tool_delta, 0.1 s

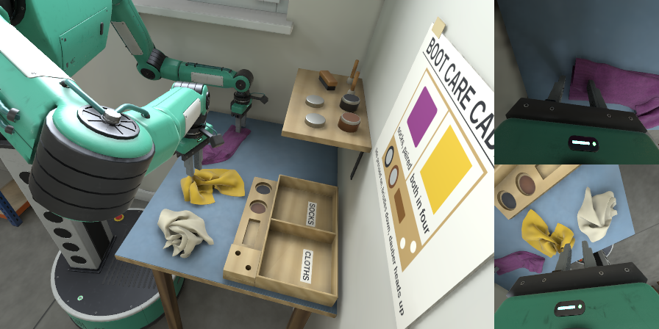R -106 536 576, -1 100 -1, -55 -1 -84, 22. L 22 711 1044, 1 100 -4, -38 -3 -93, 44. Base. Camera 731, 5 66 75, 100 -7 0

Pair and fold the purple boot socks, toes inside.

R500500500 L500500503
